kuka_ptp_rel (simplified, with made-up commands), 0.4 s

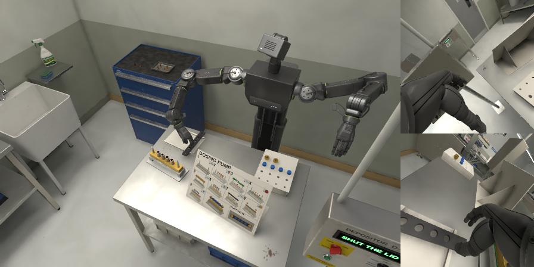R joints 50 77 -66 92 118 -59 -73, 448 -361 991, 0 1 -100, 29 96 1, 45, tips 13 10 104, 20 68 105, 5 68 105, -8 34 56, -18 33 50. L joints 37 117 -17 118 108 -64 20, 391 412 1303, 0 0 -100, -100 0 0, 81, tips 13 10 103, 18 -89 104, 3 -90 105, -11 -90 102, -24 -88 86. Torso joints 838. Base. Camera 1322 306 2197, -58 -38 -72, -50 87 -5

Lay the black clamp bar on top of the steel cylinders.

R: PTP_REL {A1 -4.71, A2 1.87, A3 -1.02, A4 2.37, A5 1.47, A6 -0.57, A7 -10.31}
L: PTP_REL {A1 -0.18, A2 -0.05, A3 0.14, A4 -0.05, A5 -0.05, A6 -0.01, A7 0.03}
